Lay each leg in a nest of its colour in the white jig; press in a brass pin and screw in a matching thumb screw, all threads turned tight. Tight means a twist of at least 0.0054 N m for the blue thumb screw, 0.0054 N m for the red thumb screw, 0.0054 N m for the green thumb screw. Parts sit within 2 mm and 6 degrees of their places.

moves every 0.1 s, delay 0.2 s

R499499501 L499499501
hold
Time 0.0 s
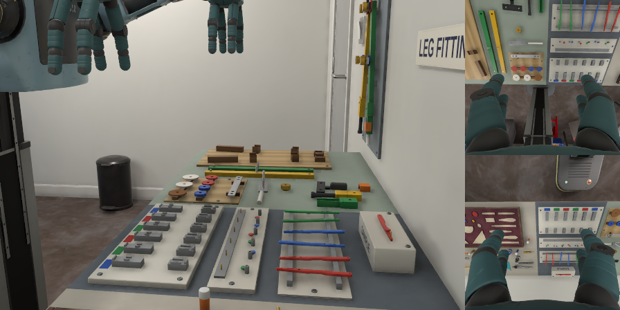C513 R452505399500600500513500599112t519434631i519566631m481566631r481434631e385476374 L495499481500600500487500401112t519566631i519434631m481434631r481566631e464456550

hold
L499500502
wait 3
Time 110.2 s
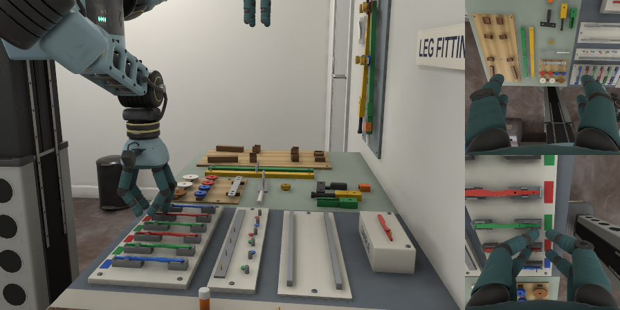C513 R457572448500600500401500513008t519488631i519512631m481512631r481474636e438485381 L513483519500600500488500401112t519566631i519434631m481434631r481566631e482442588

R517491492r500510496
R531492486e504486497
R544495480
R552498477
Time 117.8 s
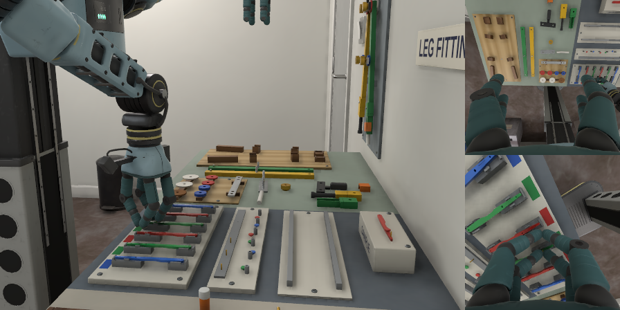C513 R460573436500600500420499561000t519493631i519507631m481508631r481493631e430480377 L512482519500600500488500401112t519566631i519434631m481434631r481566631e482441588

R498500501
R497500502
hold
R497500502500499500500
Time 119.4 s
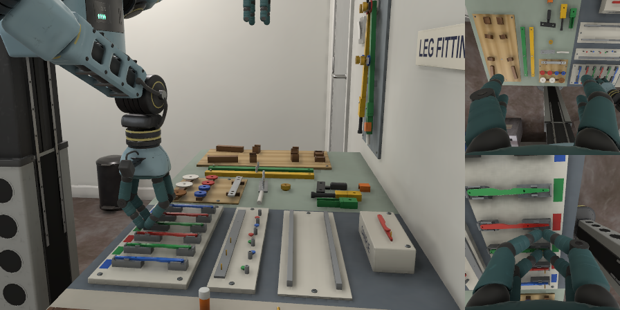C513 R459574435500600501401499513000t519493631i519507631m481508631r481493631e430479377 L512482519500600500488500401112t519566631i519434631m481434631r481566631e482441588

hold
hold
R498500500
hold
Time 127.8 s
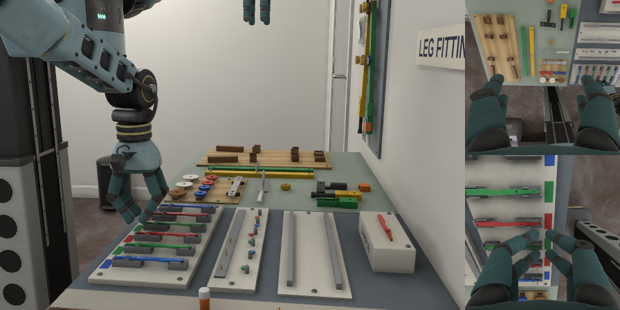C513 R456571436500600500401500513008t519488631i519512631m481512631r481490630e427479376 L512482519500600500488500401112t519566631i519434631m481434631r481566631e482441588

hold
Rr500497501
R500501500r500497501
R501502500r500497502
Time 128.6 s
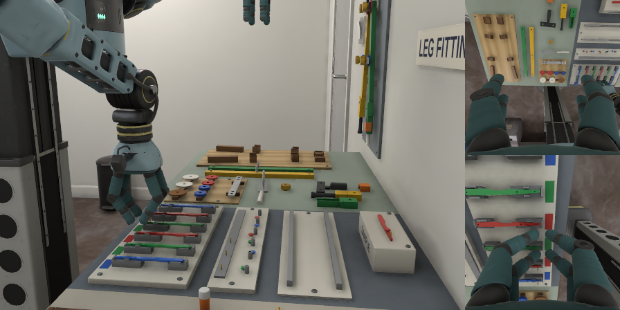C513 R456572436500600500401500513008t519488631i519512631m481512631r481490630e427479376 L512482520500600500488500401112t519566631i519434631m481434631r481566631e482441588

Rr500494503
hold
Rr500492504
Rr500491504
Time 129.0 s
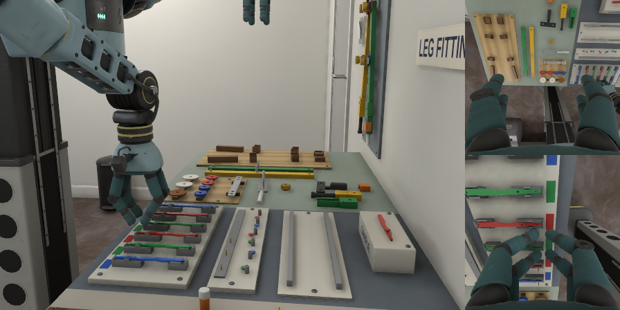C513 R456572436501600501401501513008t519488631i519512631m481512631r481491629e427479376 L512482520500600500488500401112t519566631i519434631m481434631r481566631e483441588

hold
Rr500490504
Rr500489505
R498505499r500488505
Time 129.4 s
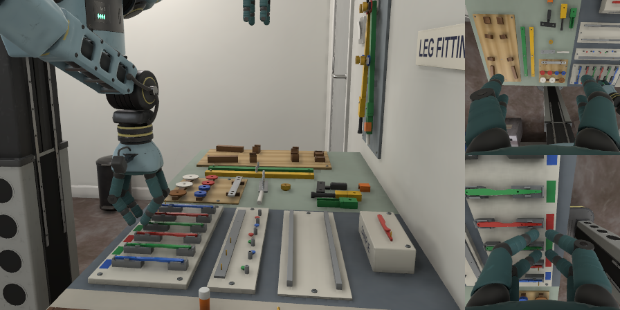C513 R457572436501600501401501513008t519488631i519512631m481512631r481491629e427479376 L512482520500600500488500401112t519566631i519434631m481434631r481566631e483441588

R498506499
R498507499r500488505
R498508499r500487505
hold
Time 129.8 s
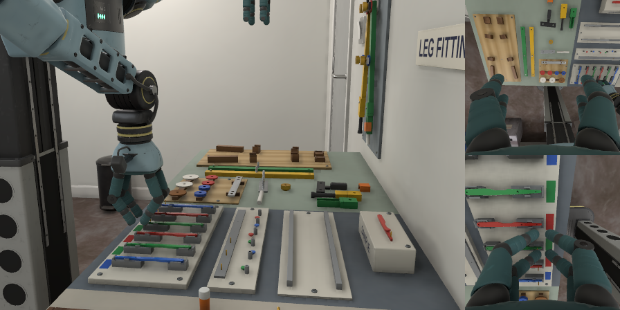C513 R456572436501600501401501513008t519488631i519512631m481512631r481490630e427479375 L512482520500600500488500401112t519566631i519434631m481434631r481566631e483441588

Rr500486505
Rr500485506
hold
Rr500484506
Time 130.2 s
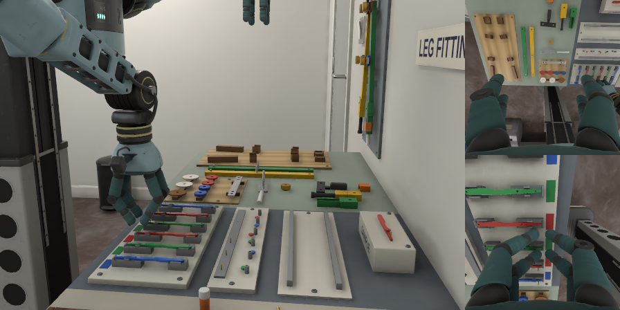C513 R456572436501600501401501513008t519488631i519512631m481512631r481491630e427479375 L512482520500600500488500401112t519566631i519434631m481434631r481566631e483441588

hold
Rr500483506
hold
R497509499r500483506
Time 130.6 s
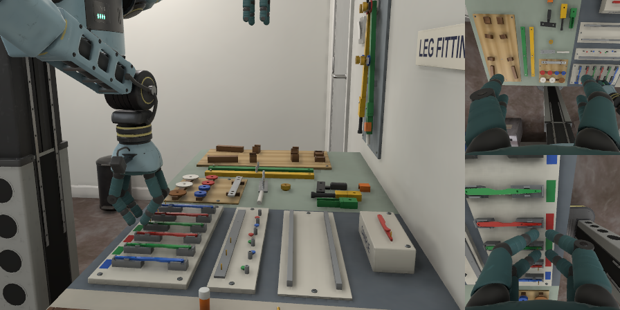C513 R456572436502600501401501513008t519488631i519512631m481512631r481490630e427479375 L512482520500600500488500401112t519566631i519434631m481434631r481566631e483441588

Rr500482506
R497510498r500482506
Rr500482506
Rr500482507
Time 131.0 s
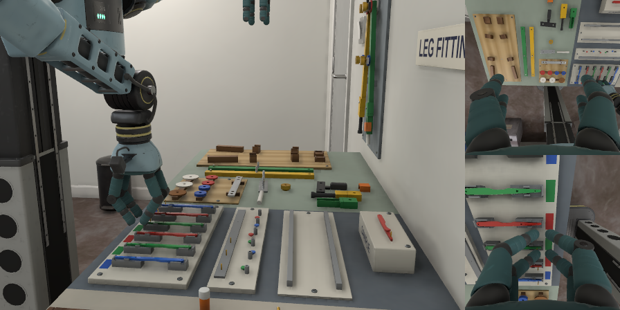C513 R456572436502600501401502513008t519488631i519512631m481512631r481489630e426479375 L512482520500600500488500401112t519566631i519434631m481434631r481566631e483441588

hold
hold
hold
R498508499
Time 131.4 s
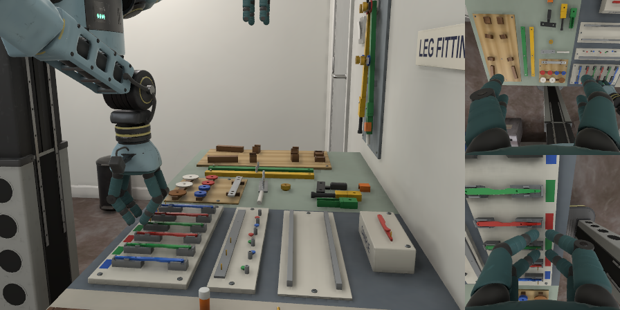C513 R456572436502600502401502513008t519488631i519512631m481512631r481489631e426478375 L512482520500600500488500401112t519566631i519434631m481434631r481566631e483441588

R498505499
R498503500r500482506
R498500501
R498499501r500487503
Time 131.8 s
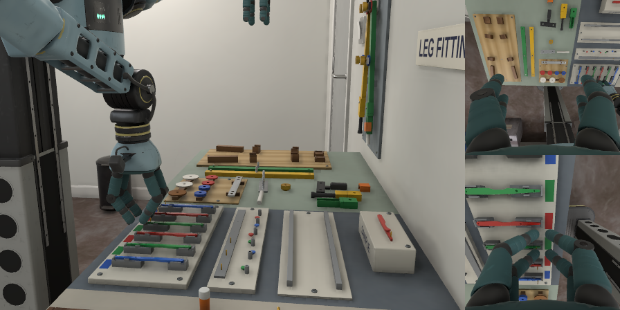C513 R456571436502600501401501513008t519488631i519512631m481512631r481485633e426478375 L512482520500600500488500401112t519566631i519434631m481434631r481566631e483441588

R499493502r500507497 L499499501
R506491498r500514495
R516490493r500514495
R531492486
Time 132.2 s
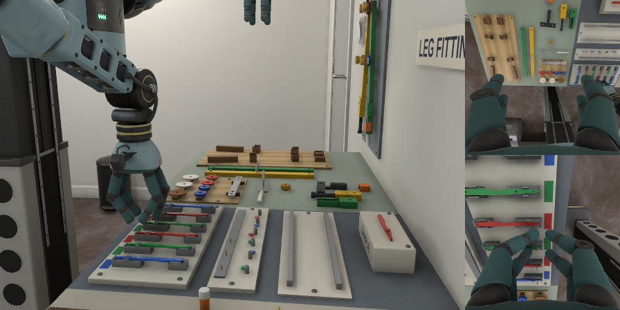C513 R456570436500600500401500513008t519488631i519512631m481512631r481479634e427478375 L513482519500600500488500401112t519566631i519434631m481434631r481566631e482441588

R544496480
R553499477e519494504
R556501475
R557503475
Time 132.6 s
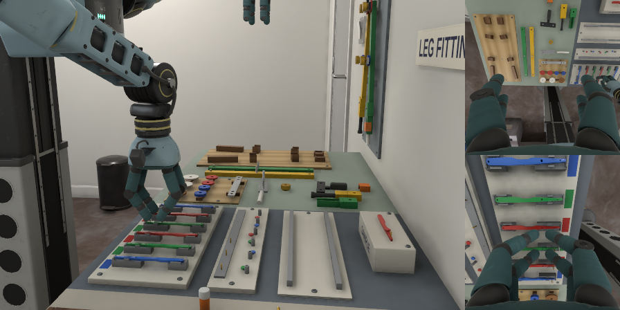C513 R469569430500600500401500513008t519488631i519512631m481512631r481488631e430477376 L513482519500600500488500401112t519566631i519434631m481434631r481566631e482441588

R556505476
R550509478
R542512481
R527516487
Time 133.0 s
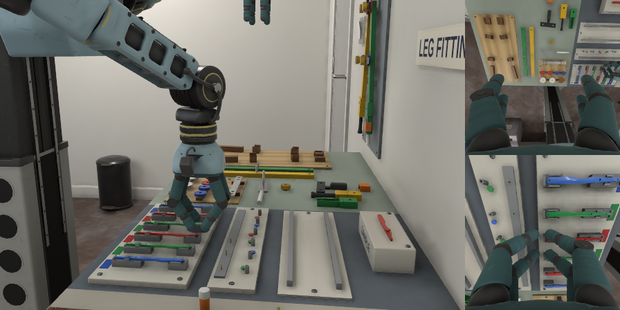C513 R490571421499600500401499513008t519488631i519512631m481512631r481488631e438477379 L513482519500600500488500401112t519566631i519434631m481434631r481566631e482441589

R514517493
R504512498
hold
R499502501
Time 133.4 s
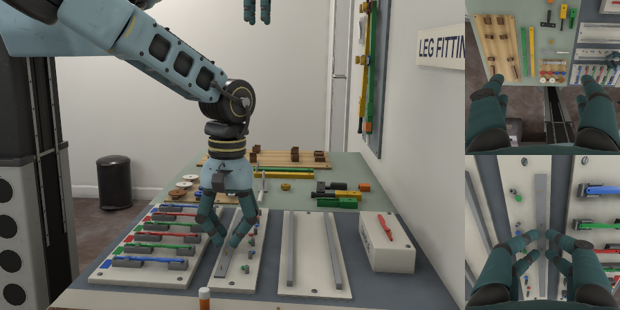C513 R496576418500600500401500513008t519488631i519512631m481512631r481488631e443479382 L513482519500600500488500401112t519566631i519434631m481434631r481566631e482441589

hold
hold
hold
R499501500
hold
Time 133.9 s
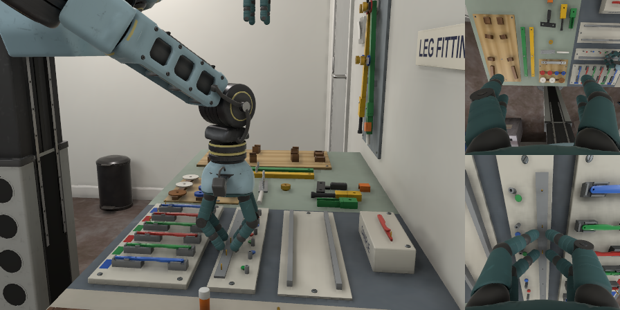C513 R496576418500600500401500513008t519488631i519512631m481512631r481488631e443480382 L513482519500600500488500401112t519566631i519434631m481434631r481566631e482441589

R499501500
hold
R499500501
hold
hold
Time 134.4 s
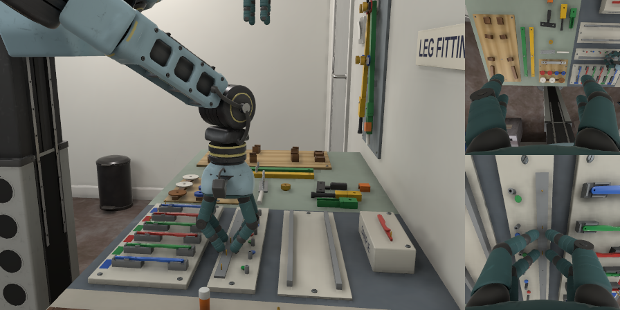C513 R496577418500600500401500513008t519488631i519512631m481512631r481488631e443480382 L513482519500600500488500401112t519566631i519434631m481434631r481566631e482441589

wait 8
R499499501500500501500
hold
hold
hold
hold
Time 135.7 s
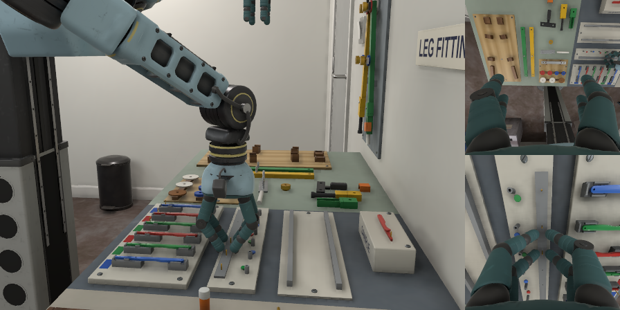C513 R496577418499600500401499513008t519488631i519512631m481512631r481488631e443480382 L513482519500600500488500401112t519566631i519434631m481434631r481566631e482441589

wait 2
Rt500504500i500496500m500495500r500505500
hold
Rt500504500r500505500
Rt500504500i500496500m500495500r500505500
Rt500504501i500496501m500499500r500501500
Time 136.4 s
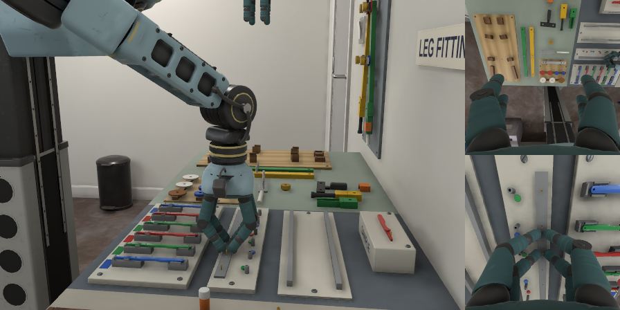C513 R496577418499600500401499513001t519491631i519509631m481508631r481492631e443480382 L513482519500600500488500401112t519566631i519434631m481434631r481566631e482441589

Rt500499501m500500499
R499500501t500502499i500498499m500496498r500505498
hold
hold
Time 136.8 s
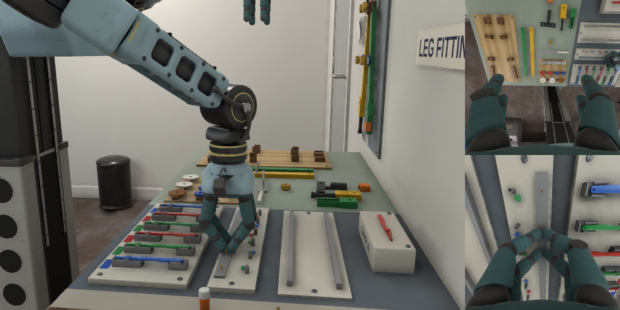C513 R496577419499600500401499513000t519492632i519507632m481508631r481492632e443480382 L513482519500600500488500401112t519566631i519434631m481434631r481566631e482441589

hold
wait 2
R499498501e503496501 L498498501
R499496501e503494501 L499496501
R499495501 L499495501
